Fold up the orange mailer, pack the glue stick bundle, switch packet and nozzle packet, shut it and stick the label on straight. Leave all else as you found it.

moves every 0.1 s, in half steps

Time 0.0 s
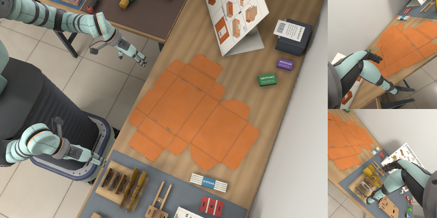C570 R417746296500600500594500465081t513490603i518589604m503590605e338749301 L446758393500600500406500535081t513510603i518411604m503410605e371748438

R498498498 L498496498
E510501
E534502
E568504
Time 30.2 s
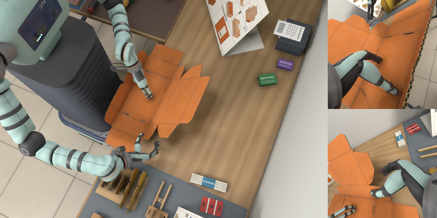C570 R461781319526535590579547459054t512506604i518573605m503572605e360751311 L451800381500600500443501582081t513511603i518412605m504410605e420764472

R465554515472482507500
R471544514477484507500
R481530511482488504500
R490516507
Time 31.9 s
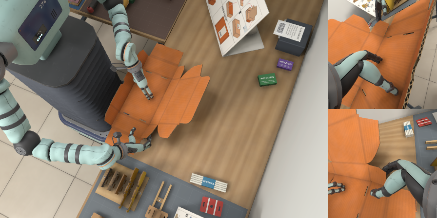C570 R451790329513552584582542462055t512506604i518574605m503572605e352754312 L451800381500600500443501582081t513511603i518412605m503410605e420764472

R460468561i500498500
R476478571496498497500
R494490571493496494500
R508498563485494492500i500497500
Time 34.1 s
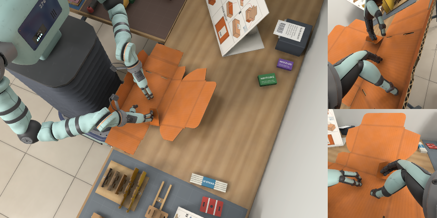C570 R453789353519572567589516458054t512506604i518572606m503574606e350761323 L451800381500600500443501582081t513511603i518412605m504410605e420764472

R472470460533504518500m500499499 Lm502505502
R475478452530504517500e488480461
R478486449525506515500e487484468
R473490457514504507500e476488478
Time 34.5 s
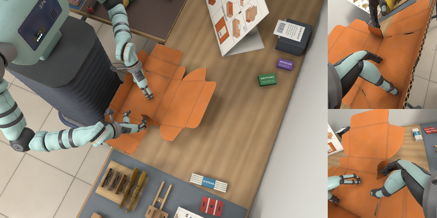C570 R447785343514558581584536460054t512506604i518572606m503573605e347757315 L451800381500600500443501582081t513511603i518412605m504410605e420765472

R467490472501502493500
R462492485488500484500
R457494494479500479500
R455494499476500474500
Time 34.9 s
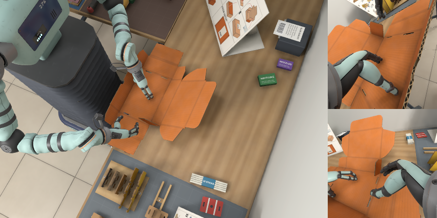C570 R439783339520561576587524457054t512506604i518572606m503573605e336757316 L451800381500600500443501582081t513511603i518412605m504410605e420764472

R455494499476500472500
R455494499475498474500
R453496500475498474500
R453496500476500474500
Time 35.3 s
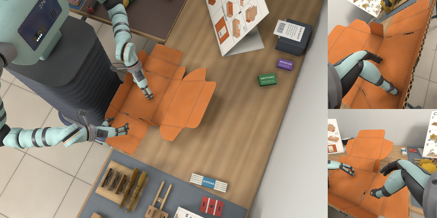C570 R429783338533570564590497456054t512506604i518572606m503573605e320758322 L451800381500600500443501582081t513511603i518412605m504410605e420764472

R455494499476500474500
R455496499476498474500
R456500501477500475500
R460510510482500482500e449484524 Lm501505501
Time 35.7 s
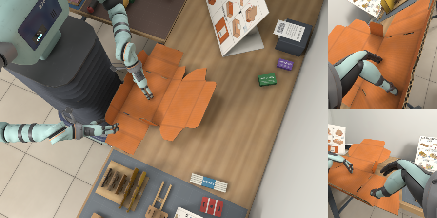C570 R420782337547572550587472459054t512506604i518572606m503573605e306754328 L451800381500600500443501582081t513511603i518412605m504410605e420764472

R462524523490500489500e461486521
R478532528e481496520
R507532530e509516524
R534522521500498500500e532528520 Lm502505502
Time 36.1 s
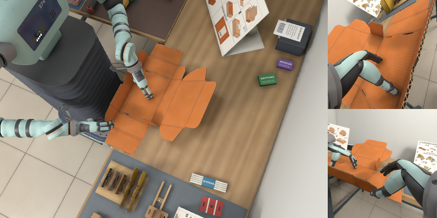C570 R416789343551572547585466460054t512506604i518572606m503573605e302754333 L451800381500600500443500582081t513511603i518412605m503410605e420764472

R550504503e545530507
R562492495
R574486502
R577490521502502504500
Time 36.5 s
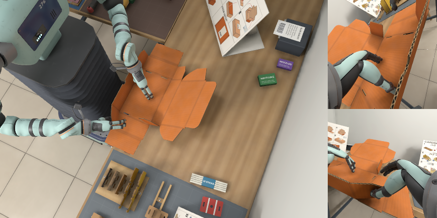C570 R429789343550572548586466461055t512505604i518572606m503573605e315761335 L451800381500600500443500582081t513511603i518412605m503410605e420765472

R568496545503502507500t501502500 Lm502505502
R548506564505500515500t501502501
R524514575510500526500t502502501e544518559
R502520570513500527500t502502501e523508535
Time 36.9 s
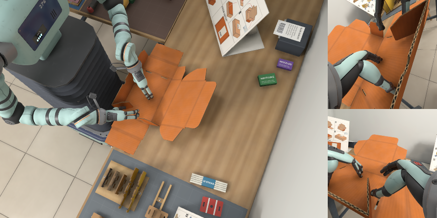C570 R440790356542575552589478459053t512506605i518572606m503573605e328768347 L451800381500600500443501582081t513511603i518412605m503410605e420764472

R484522554510500522500e502502514
R481516534505500515500e495500503
R489506514503500507500t501499500e497500499
Re499500498
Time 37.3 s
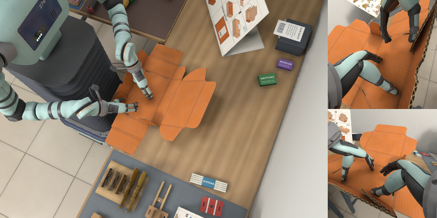C570 R437794364533576556590491458051t513508605i518572606m503573605e328768349 L451800381500600499443501582081t513511603i518412605m504410605e420764472

Rt501498499
R500498500
R504492489498500496500t500493499i500504499m500503500 Lm502505501
R509480472494500487500t500493500i500504500
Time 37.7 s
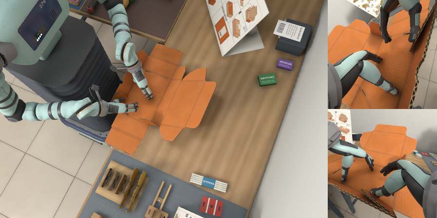C570 R437794363534576555590490458053t514507604i518573606m503573605e328768348 L451800381500600499443501582081t513511603i518412605m504410605e420764472

R505468449491500480500t499493500
R494460432488500475500t499495500i500501500
R481462432485502474500
R466474443483502477500t500501500
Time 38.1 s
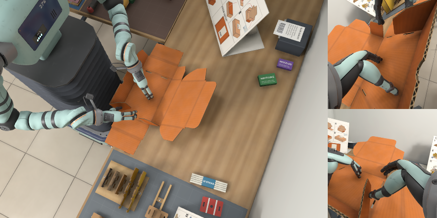C570 R437786350547574548587471460063t513500604i518576605m503575605e323765338 L451800381500600500443501582081t513511603i518412605m504410605e420764472

R461488459478504482500t500503500
R464500475473506484500
R466506485467508487500
R467508487465510488500 Lm501505502
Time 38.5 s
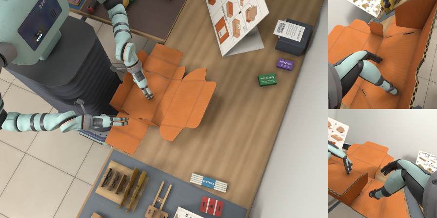C570 R430786343556575534582455464061t513502604i518576605m503575605e312762340 L451800381500600500443500582081t513511603i518412605m504410605e420764472

R468510489466510489500
R468510489466510489500
R468510489465510488500
R468510489465510488500
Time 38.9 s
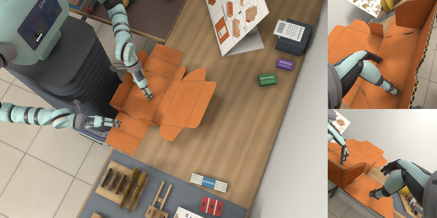C570 R422788339566575506574438473060t513503604i518576605m503575605e305760350 L451800381500600500443501582081t513511603i518412605m503410605e420764472

R470512488468510489500
R474518488471508490500 Lm502506502
R482532491476506491500
R495550494487504495500
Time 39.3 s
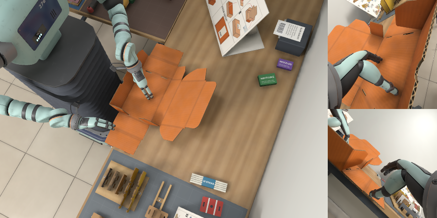C570 R417793336571569486567428484060t513503604i518576605m503575605e302759358 L451800381500600500443501582081t513511603i518412605m503410605e420764472

R513550490
R531534485
R534512484503498501500
R528486484504494500500
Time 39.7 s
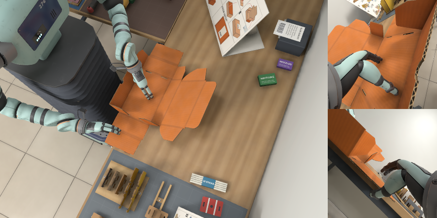C570 R422801333572568485566427485060t513503604i518576605m503575605e308762356 L451800381500600500443501582081t513511603i518412605m503410605e420764472

R516466488511488499500
R506452493518480496500
R503450496522474494500
R504456500522470496500
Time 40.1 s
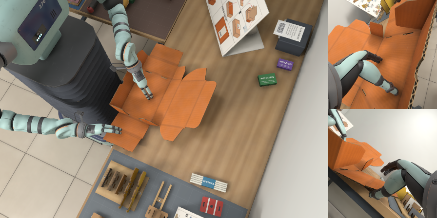C570 R424792332574567503567427485062t514501604i518576605m503575605e307759339 L451800381500600500443501582081t513511603i518412605m503410605e420764472

R505458502522470496500t499502500 Lm502507501
R506460504522470496500t499503500
R508458507522470496500t498503501
R510454511521470497500t499504501
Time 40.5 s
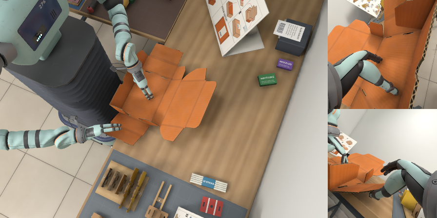C570 R425784334573562530567427488061t513501604i518576605m503575605e311749316 L451800381500600500443501582081t513511603i518412605m504410605e420764472

R514444520515476504500
R523432534508486512500
R533432551498498514500
R538442566490508516500 Lm502506502
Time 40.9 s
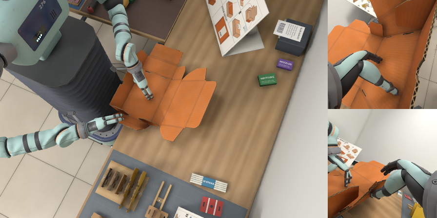C570 R430772341565565541573432491060t511503605i518576605m503575605e316746308 L451800381500600500443500582081t513511603i518412605m504411605e420764472

R538458571488512517500t502502500
R535478570488510512500t502502500
R532488558489502514500
R528486540490494520500t502501500
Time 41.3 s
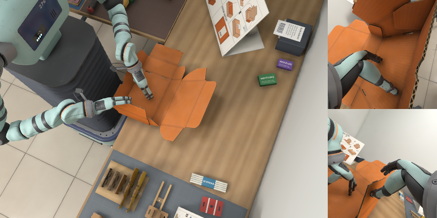C570 R437767354560573531579439491059t511504605i518576605m503575605e324759323 L451800381500600500443500582081t513511603i518412605m504410605e420764472

R524482522490490525500t503501500
R521480512489486528500 Lm501507503
R522478509488484530500
R520478508487484533500t502500500
